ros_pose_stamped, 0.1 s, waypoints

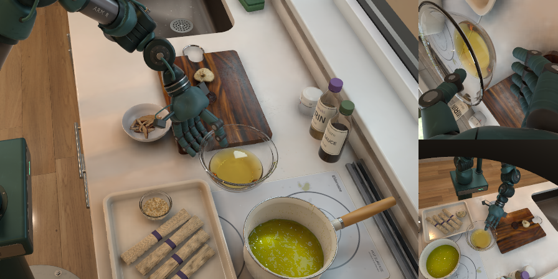R 606 -2 62, 41 -52 -75, -46 59 -66, 72, tips 0 -44 144, 35 42 146, 12 44 147, -12 47 147, -35 47 147. Camera 357 -766 999, 20 62 -76, 97 -24 6
pose: {position: {x: 0.6060, y: -0.0021, z: 0.0623}, orientation: {x: -0.303, y: 0.885, z: -0.334, w: 0.116}}
gripper: {position: 0.0715}
thumb: {thumb_x: 0.0000, thumb_y: -0.0445, thumb_z: 0.1442}
index: {index_x: 0.0345, index_y: 0.0422, index_z: 0.1463}
middle: {middle_x: 0.0115, middle_y: 0.0436, middle_z: 0.1467}
ring: {ring_x: -0.0115, ring_y: 0.0470, ring_z: 0.1468}
little: {little_x: -0.0345, little_y: 0.0467, little_z: 0.1468}

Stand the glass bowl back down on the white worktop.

pose: {position: {x: 0.5945, y: 0.0123, z: 0.1086}, orientation: {x: -0.305, y: 0.882, z: -0.340, w: 0.114}}
gripper: {position: 0.0744}
thumb: {thumb_x: 0.0000, thumb_y: -0.0447, thumb_z: 0.1441}
index: {index_x: 0.0345, index_y: 0.0426, index_z: 0.1463}
middle: {middle_x: 0.0115, middle_y: 0.0448, middle_z: 0.1466}
ring: {ring_x: -0.0115, ring_y: 0.0489, ring_z: 0.1467}
little: {little_x: -0.0345, little_y: 0.0435, little_z: 0.1467}
